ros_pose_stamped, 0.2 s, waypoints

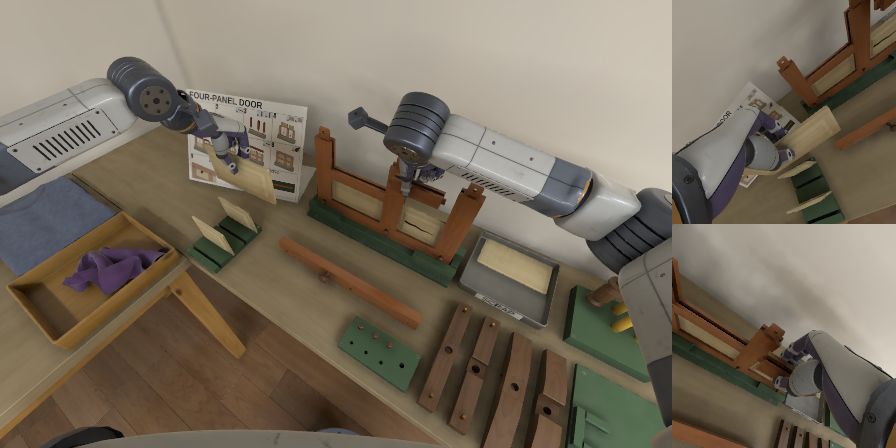R 580 -116 289, 0 0 -100, 87 -49 0, 19, tips 15 33 126, 22 67 128, 3 67 129, -10 41 66, -21 39 60. L 604 254 304, -2 2 -100, -87 50 3, 5, tips 16 -38 125, 22 -58 127, 3 -57 126, -10 -40 66, -22 -39 59. Base. Head 4 50. Camera 127 6 697, 64 5 -77, 7 -100 0
right_pose: {position: {x: 0.5796, y: -0.1156, z: 0.2887}, orientation: {x: 0.864, y: 0.503, z: 0.002, w: 0.001}}
right_gripper: {position: 0.0187}
right_thumb: {thumb_x: 0.0149, thumb_y: 0.0330, thumb_z: 0.1262}
right_index: {index_x: 0.0219, index_y: 0.0665, index_z: 0.1280}
right_middle: {middle_x: 0.0035, middle_y: 0.0668, middle_z: 0.1290}
right_ring: {ring_x: -0.0097, ring_y: 0.0405, ring_z: 0.0659}
right_little: {little_x: -0.0213, little_y: 0.0390, little_z: 0.0599}
left_pose: {position: {x: 0.6037, y: 0.2543, z: 0.3039}, orientation: {x: 0.501, y: -0.865, z: -0.014, w: 0.004}}
left_gripper: {position: 0.0046}
left_thumb: {thumb_x: 0.0160, thumb_y: -0.0382, thumb_z: 0.1252}
left_index: {index_x: 0.0219, index_y: -0.0584, index_z: 0.1266}
left_middle: {middle_x: 0.0034, middle_y: -0.0572, middle_z: 0.1264}
left_ring: {ring_x: -0.0096, ring_y: -0.0402, ring_z: 0.0662}
left_little: {little_x: -0.0215, little_y: -0.0392, little_z: 0.0592}
base: {forward: 0.0000, left: 0.0000, turn_left: 0.000}
head: {pan: 0.071, tilt: 0.874}

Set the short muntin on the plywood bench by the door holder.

right_pose: {position: {x: 0.5628, y: -0.0958, z: 0.2373}, orientation: {x: 0.864, y: 0.504, z: 0.002, w: -0.001}}
right_gripper: {position: 0.0036}
right_thumb: {thumb_x: 0.0147, thumb_y: 0.0528, thumb_z: 0.1202}
right_index: {index_x: 0.0211, index_y: 0.0558, index_z: 0.1255}
right_middle: {middle_x: 0.0042, middle_y: 0.0545, middle_z: 0.1249}
right_little: {little_x: -0.0211, little_y: 0.0390, little_z: 0.0600}
left_pose: {position: {x: 0.6199, y: 0.2099, z: 0.3359}, orientation: {x: 0.500, y: -0.866, z: -0.014, w: 0.006}}
left_gripper: {position: 0.0000}
left_thumb: {thumb_x: 0.0157, thumb_y: -0.0625, thumb_z: 0.1154}
left_index: {index_x: 0.0210, index_y: -0.0483, index_z: 0.1234}
left_middle: {middle_x: 0.0046, middle_y: -0.0443, middle_z: 0.1200}
left_ring: {ring_x: -0.0096, ring_y: -0.0397, ring_z: 0.0655}
left_little: {little_x: -0.0214, little_y: -0.0393, little_z: 0.0592}
base: {forward: -0.0001, left: -0.0001, turn_left: 0.000}
